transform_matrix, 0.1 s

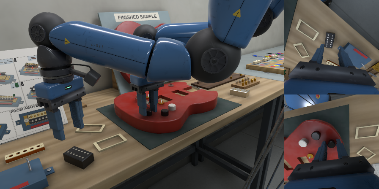R 423 195 67, 0 0 -100, 17 99 0, 33. L 446 450 103, 0 0 -100, -24 97 0, 48. Base. Camera 13 624 340, 67 -66 -35, -71 -70 -5
right matrix: -0.985 0.171 0.001 0.423 0.171 0.985 0.002 0.195 -0.001 0.002 -1.000 0.067; gripper: 0.033
left matrix: -0.970 -0.243 -0.002 0.446 -0.243 0.970 -0.001 0.450 0.002 -0.001 -1.000 0.103; gripper: 0.048
base: 0.000 0.000 0.000

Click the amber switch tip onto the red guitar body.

right matrix: -0.985 0.170 0.001 0.423 0.170 0.985 0.001 0.195 -0.001 0.001 -1.000 0.071
